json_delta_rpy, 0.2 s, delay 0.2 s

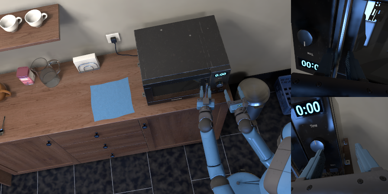R 455 -414 1000, 74 -67 0, -67 -74 1, 69. L 584 -330 1025, 53 -84 0, 84 53 0, 32. Camera 230 422 2613, 34 -29 -89, -80 -59 -11

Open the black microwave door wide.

{"right": {"position": {"x": 0.5, "y": 0.5, "z": 0.0}}, "left": {"position": {"x": 0.4, "y": 0.7, "z": 0.0}, "grip": 0.00}}
